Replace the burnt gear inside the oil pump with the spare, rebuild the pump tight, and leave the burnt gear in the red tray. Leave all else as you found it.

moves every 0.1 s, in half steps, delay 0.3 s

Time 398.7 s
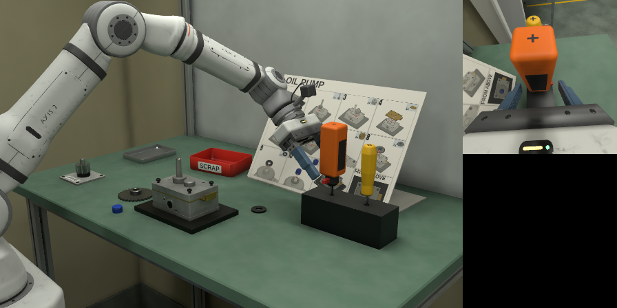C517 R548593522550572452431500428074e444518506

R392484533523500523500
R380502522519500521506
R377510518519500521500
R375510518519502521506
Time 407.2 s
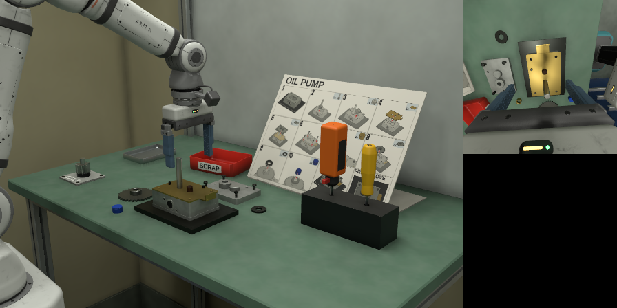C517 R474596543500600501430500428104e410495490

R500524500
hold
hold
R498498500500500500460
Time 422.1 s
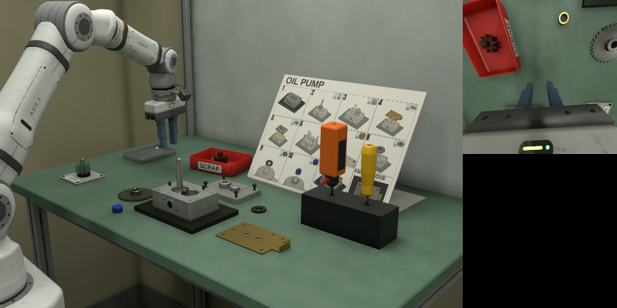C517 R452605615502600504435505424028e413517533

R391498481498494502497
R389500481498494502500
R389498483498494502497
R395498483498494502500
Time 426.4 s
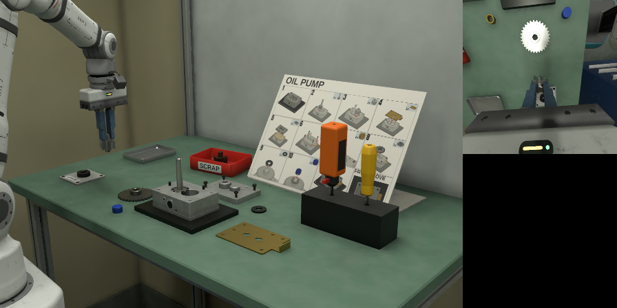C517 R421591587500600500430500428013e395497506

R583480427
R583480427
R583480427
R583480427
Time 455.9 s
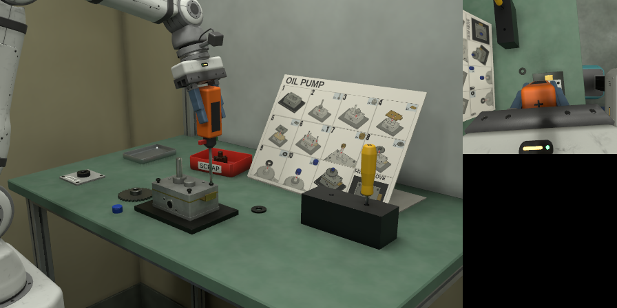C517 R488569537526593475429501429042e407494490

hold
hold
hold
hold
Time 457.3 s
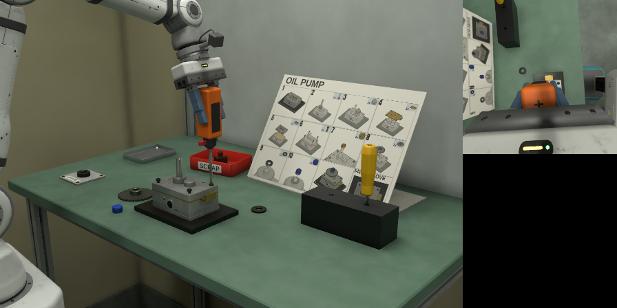C517 R488570537526593475431501428042e406494490

R444452496
R412450494
R402488504
R403502518
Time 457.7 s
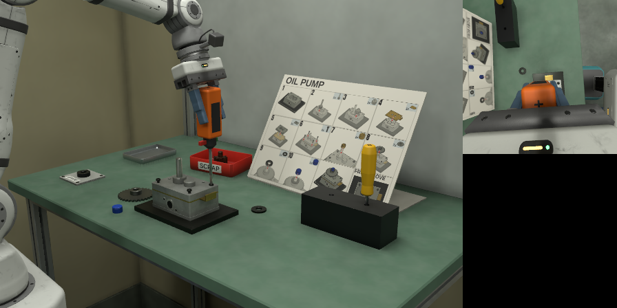C517 R488570537527593475430501428042e405494489

R408500528
R428502533
R458514529
R477526517
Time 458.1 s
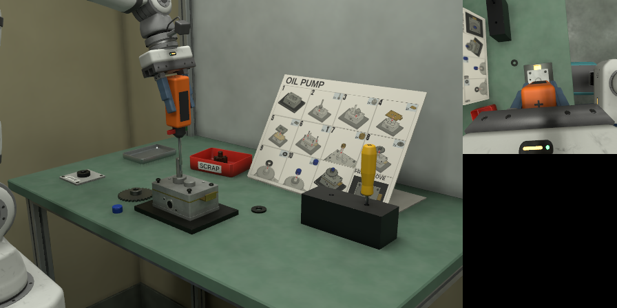C517 R469563538526593475429501429042e395491482

R490526505
R496520500
R500514500
R500514500
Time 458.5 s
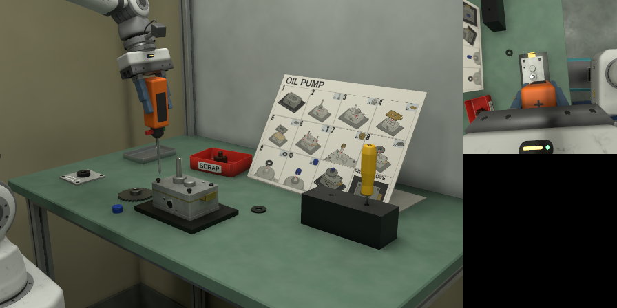C517 R458566543526593475429501429042e393491482

R500514500
R502516502
R502518502
hold
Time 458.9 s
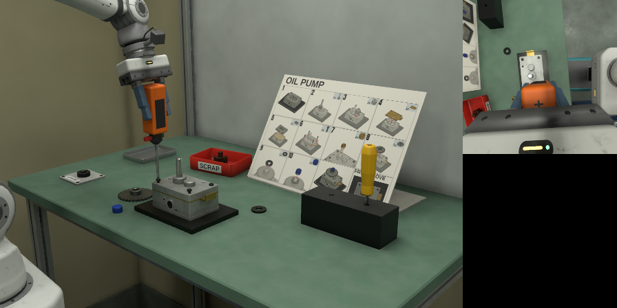C517 R458568543525593475429500429042e393491483

R502518500500500500500
R502518500
hold
R502518500
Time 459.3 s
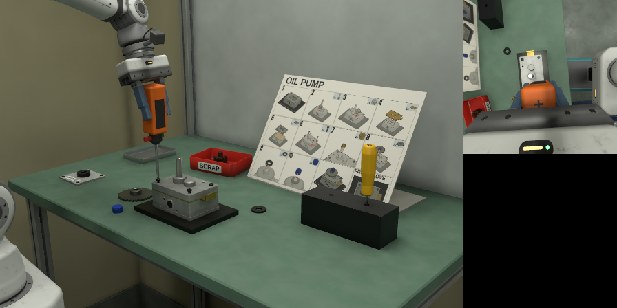C517 R458569543526593475429500429042e394491483

R502518500
R502518500
R502518500
R502518500
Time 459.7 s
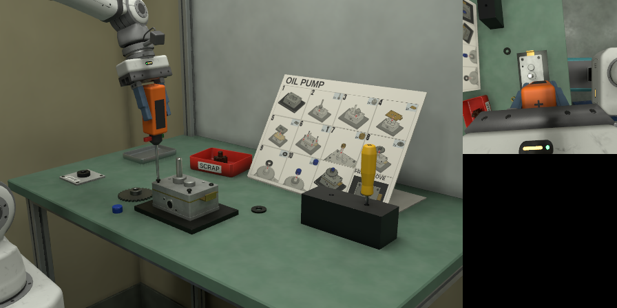C517 R458569543526593475429500429042e394491483

R502518500
R502518500
R502518500
R502520500
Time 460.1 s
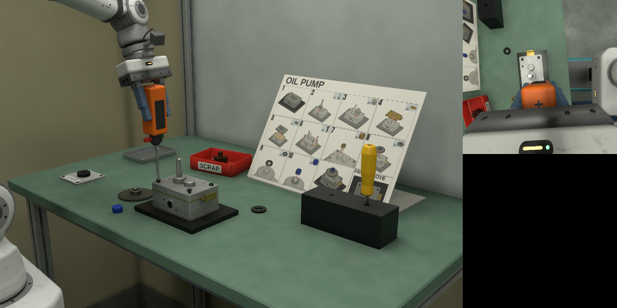C517 R458569543526593475429500429042e394491483

hold
hold
hold
hold
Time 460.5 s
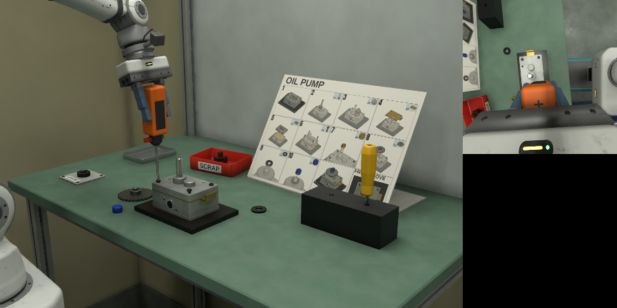C517 R458569543526593475429500429042e394491483

R502518500
R502518500
hold
hold
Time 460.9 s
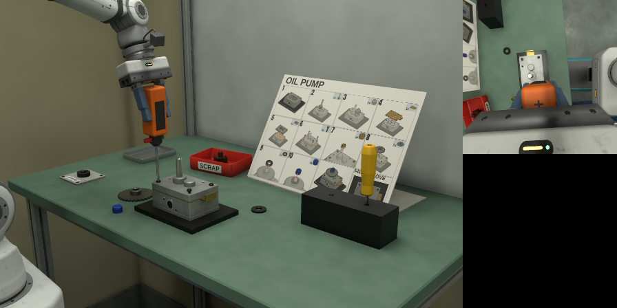C517 R458570543526593475429500429042e394491483

hold
hold
hold
hold
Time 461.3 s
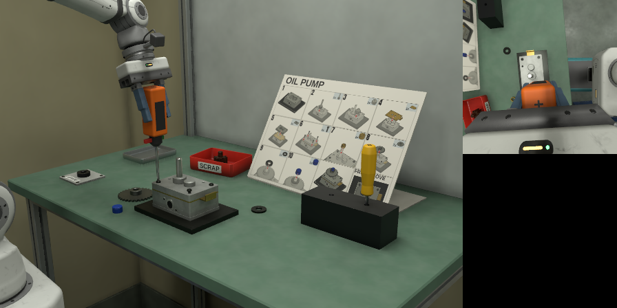C517 R458570544526593475431500428042e394491483

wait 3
R502496500
R504478502
R513466513
R526456526
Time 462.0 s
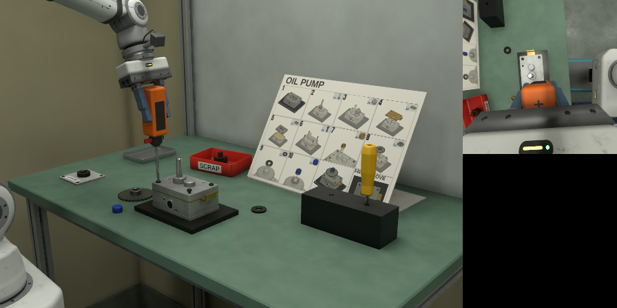C517 R458570544526593475431500428042e394491483

R545452547
R552474557
R545510547
R528524528
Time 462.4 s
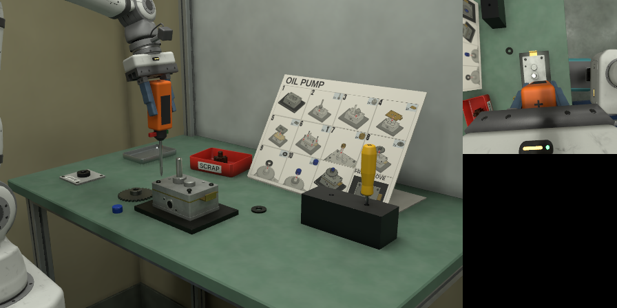C517 R462565547524593474429499429042e396492486

R508522506
R500518500
R500516500
R500514500
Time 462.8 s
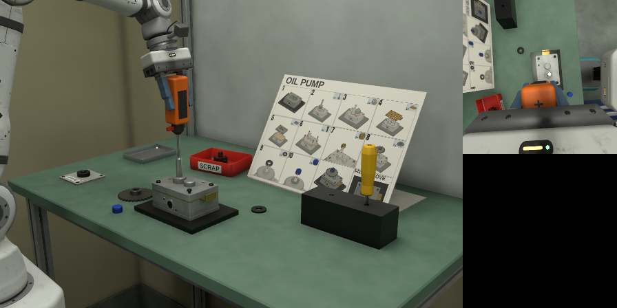C517 R469567555525593475429500429042e402494495

R500516500
R500518500
R500520500
hold
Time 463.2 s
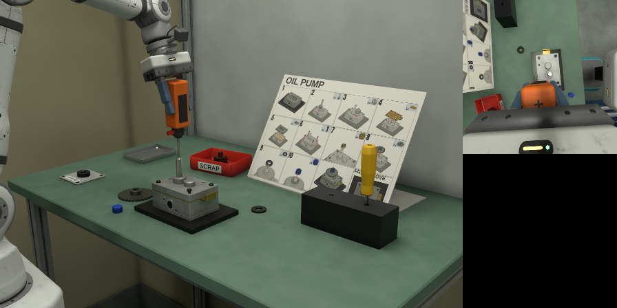C517 R469568555526593475429501429042e402495495

hold
hold
R502520500
hold
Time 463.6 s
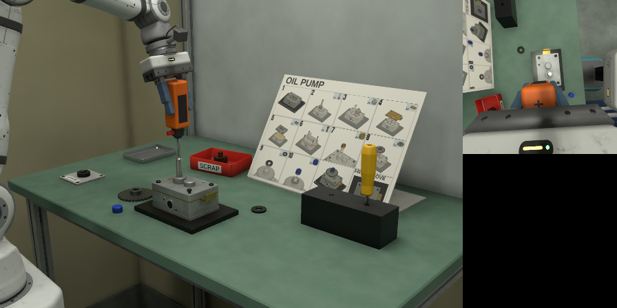C517 R469568555526593475429501429042e402495495

R502520500
hold
R500520500
hold
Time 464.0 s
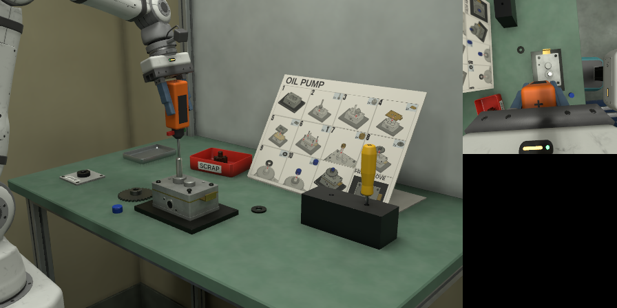C517 R469569555526593475429501429042e402495495

R500520500
R502520500
hold
R502520500
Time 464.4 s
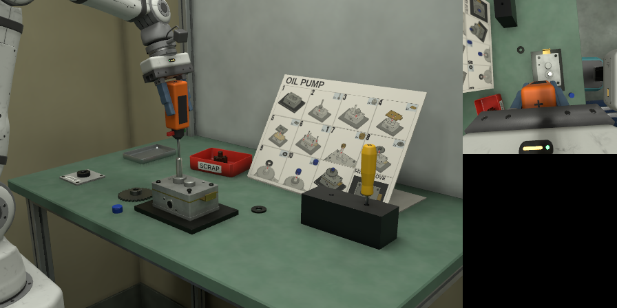C517 R469569555526593475429501429042e402495495

hold
R500520500
R500522500
hold
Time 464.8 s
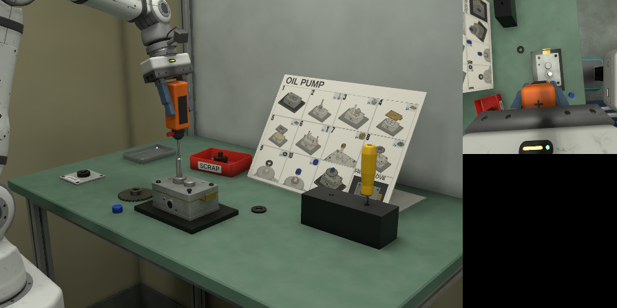C517 R469569555526593475429501429042e402495496

hold
hold
hold
hold
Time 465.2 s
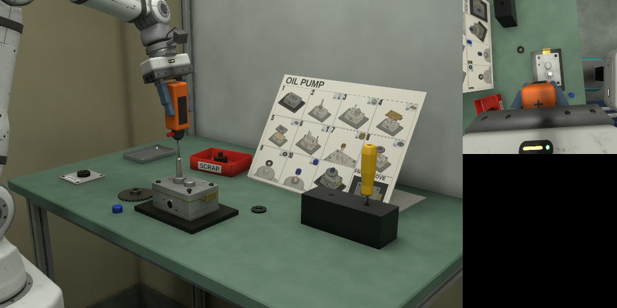C517 R469569555526593475429501429042e402495495

hold
hold
hold
hold
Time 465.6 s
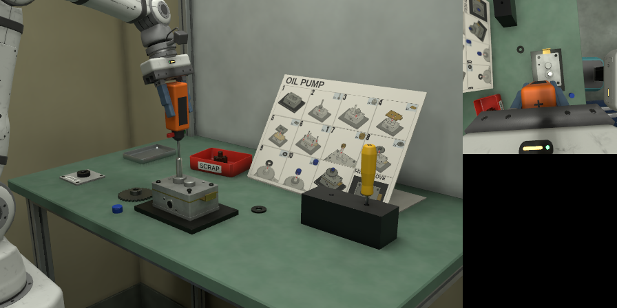C517 R469570555526593475430501429042e402495495

hold
hold
hold
R500500498
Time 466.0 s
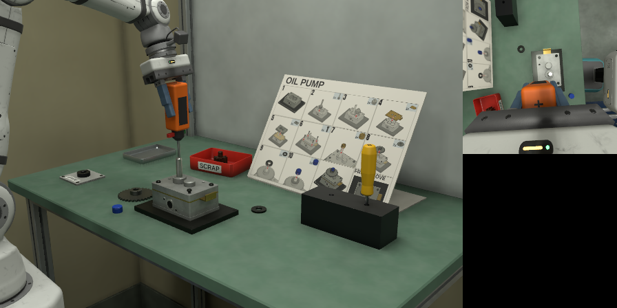C517 R469570555527593475431501428042e402495495

R502484498
R507468490
R513456479
R527452454
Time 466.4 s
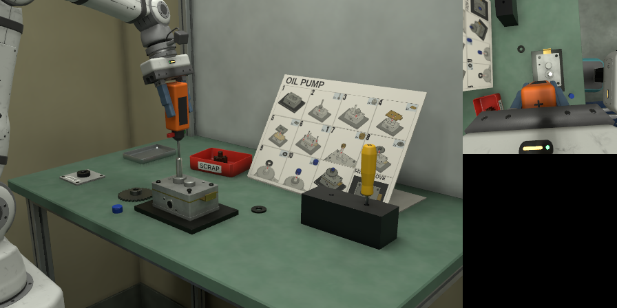C517 R469570555526593475431500428042e402495495

R537458428
R534494414
R522500403
R504496404
